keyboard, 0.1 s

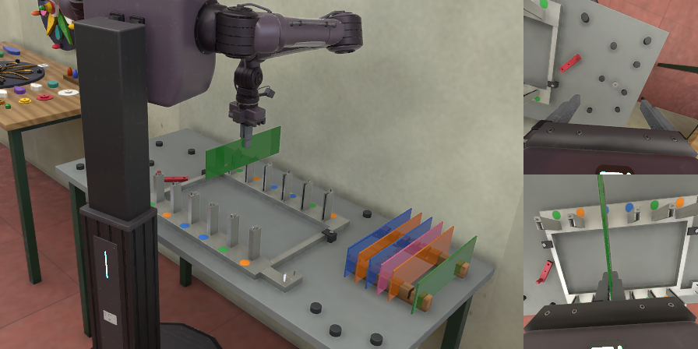R -11 670 1594, 1 100 0, 72 0 -69, 4. L -396 625 1876, 0 100 0, -86 0 51, 110. Base. Camera 891, 2 44 90, 100 -6 0

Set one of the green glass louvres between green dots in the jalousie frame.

R> a22 w12 x4
